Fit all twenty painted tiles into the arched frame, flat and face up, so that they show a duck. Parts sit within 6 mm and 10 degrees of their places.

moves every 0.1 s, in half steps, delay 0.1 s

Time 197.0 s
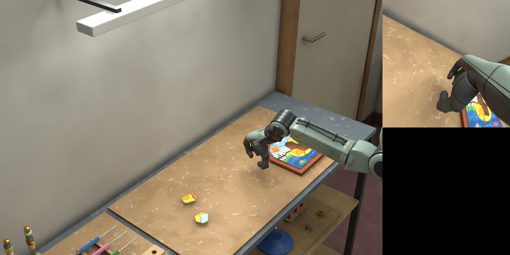C533 R546791633501600500455500589025t522526629i522587631m508552589r486549580e636736559

R400500438498496501500
R401502440498496501500
R400502441498494501500
R400502441
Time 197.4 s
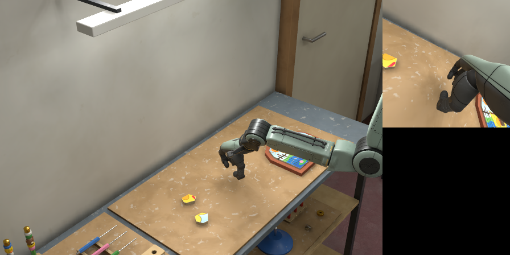C533 R524791620501600500453500588025t522526629i522587631m508552589r486549580e624735564

R401502440498496501500
R402504441501496502500
R408508442501496502500
R426512454498496501500
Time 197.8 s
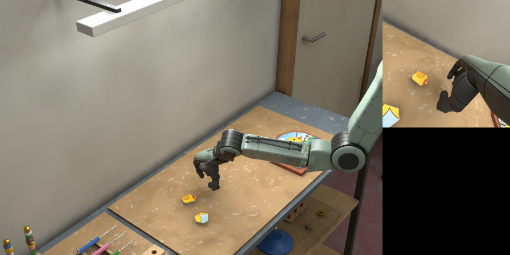C533 R502792607501600501450500587025t522526629i522587631m508552589r486549580e607731565

R449514470
R475508486
R495502496
hold
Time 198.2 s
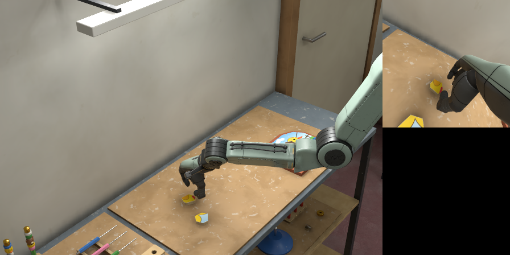C533 R492794601501600500449500586025t522526629i522587631m508552589r486549580e596727565

hold
R488510494
R476520487
R476522487500498500500
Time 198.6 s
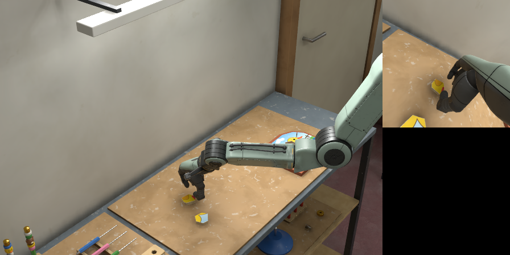C533 R491796600500600500449500586025t522526629i522587631m508552589r486549580e595727565

R487524492
R495520496
R502518499t500502500i501498500
R501512502t500505500i501494500
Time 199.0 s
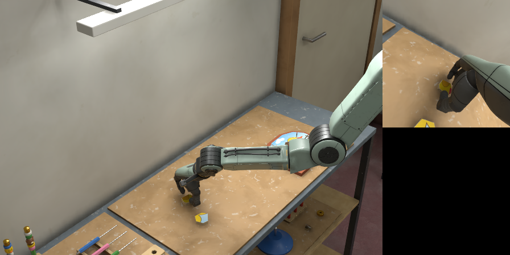C533 R488801599500600500449500586025t522526629i522587631m508552589r486549580e591724564

R500506500
R500502500i500494500
Rt500502500i501495500
Rt500498500i500499500
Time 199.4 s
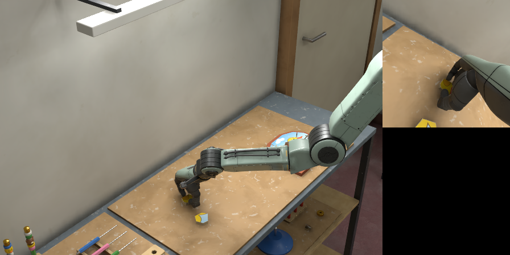C533 R488802599500600500449500586017t522530629i523581631m508552589r486549580e590724564

Rt500500499i500498498r500500499
Rt500502498i500496497m500500497r500500496
Rt500506498i501493497m500500496
Ri501493498r500500496
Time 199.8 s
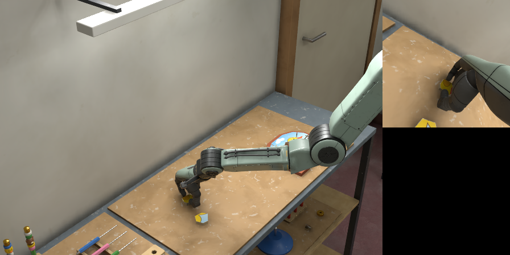C533 R488802599500600500449500586018t523529629i523580630m508552587r486549577e590724564

R500494500m500500496r500500497
R500490500m500500496r500500497
R500480500m500500496r500501497
R504472502m500500496r500501497
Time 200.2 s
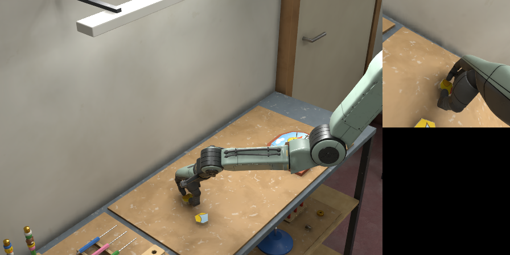C533 R488801599500600500449500586017t523530629i523580631m508552582r486549573e591724564

R522468514500490500500
R542468529500478500500m500500496r500501497
R564476543500470500500
R577486551500464500500
